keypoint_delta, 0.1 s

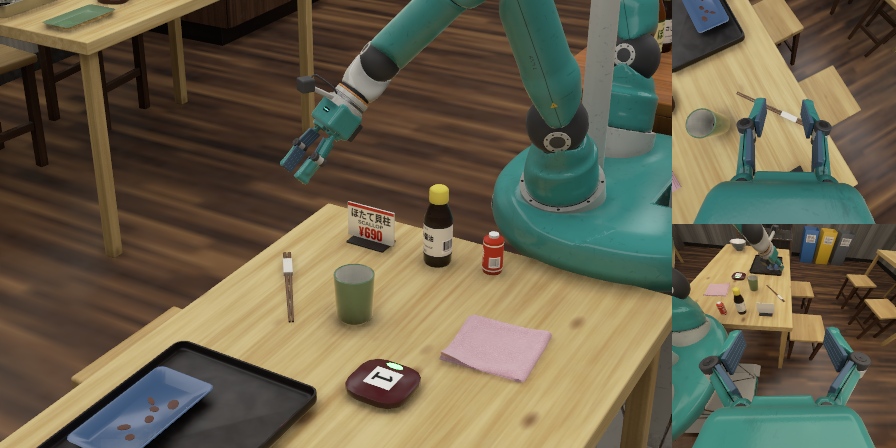R 201 654 2248, -52 31 -80, -85 -11 51, 96. L -82 816 1743, -63 70 -33, -46 1 89, 45. Camera 1020, -1 47 88, 100 2 0

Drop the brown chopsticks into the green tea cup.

R500500500500500500500500500 L478517521511500454537497472
